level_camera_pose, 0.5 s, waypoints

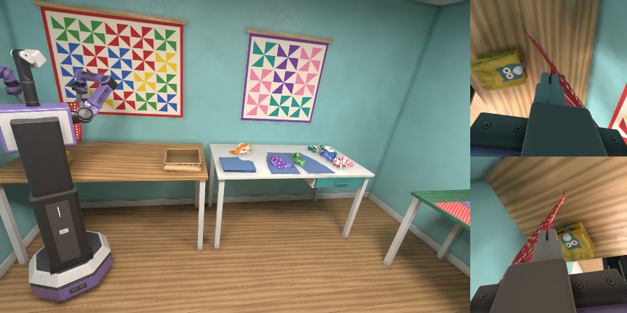R -1244 424 1879, -30 95 3, 95 31 -11, 2. L -1509 423 1667, 4 95 30, 11 -31 95, 2. Base. Camera 881, 4 39 92, 100 -9 0
R189606720470595503595531489002 L123606667504595530511469595002 B500500500

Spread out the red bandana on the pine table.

R188601719470595503595531489000 L123601667504595530511470595000
